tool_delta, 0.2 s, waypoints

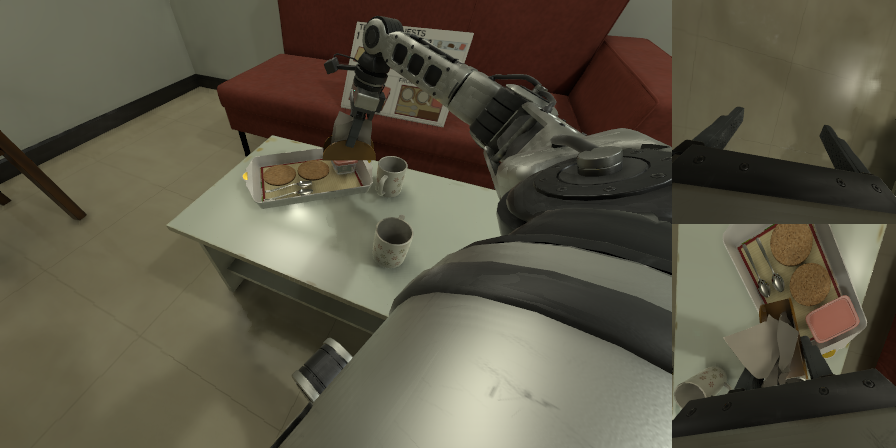R 36 331 590, -26 97 0, 0 0 100, 46. L -703 293 -344, -23 97 12, 42 -1 91, 107. Base. Head -45 48. Camera 501, 0 74 67, 100 0 0

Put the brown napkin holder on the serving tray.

R512502539505500478494 L500500500 B500500500 E501500
